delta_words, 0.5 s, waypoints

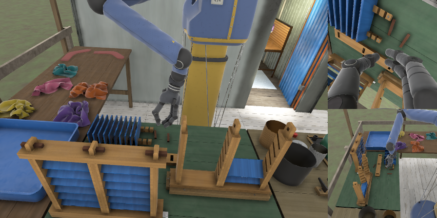R 15 665 788, -27 93 -25, 89 34 30, 14, tips 0 -19 177, 15 17 178, -15 18 179. Base. Camera 1613, 2 59 81, 100 -4 0

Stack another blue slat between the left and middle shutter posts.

R left 116 down 24 away 65 tipaway 9 cw 22 tipright 10 open 1t500500500i500500500m500500500 B500500500
